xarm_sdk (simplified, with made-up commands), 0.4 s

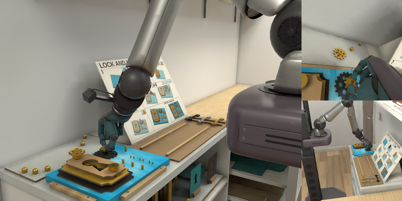R 529 11 35, 6 10 -99, 88 -48 0, 4, tips 17 33 106, 18 59 108, 6 45 63, -10 43 56, -22 42 51. Base. Camera 7 582 346, 53 -82 -22, -84 -55 0
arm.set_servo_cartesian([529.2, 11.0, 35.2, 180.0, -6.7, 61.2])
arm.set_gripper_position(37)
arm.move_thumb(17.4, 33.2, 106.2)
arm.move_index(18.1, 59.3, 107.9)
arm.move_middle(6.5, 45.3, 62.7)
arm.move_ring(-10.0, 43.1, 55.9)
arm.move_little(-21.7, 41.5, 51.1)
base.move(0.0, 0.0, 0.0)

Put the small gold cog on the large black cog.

arm.set_servo_cartesian([528.8, 11.6, 30.4, 180.0, -6.8, 61.2])
arm.set_gripper_position(93)
arm.move_thumb(17.4, 29.4, 106.4)
arm.move_index(18.1, 62.8, 107.1)
arm.move_middle(6.5, 45.4, 62.7)
arm.move_ring(-10.1, 43.3, 55.7)
arm.move_little(-21.0, 40.7, 51.8)
base.move(0.2, -0.1, 0.0)
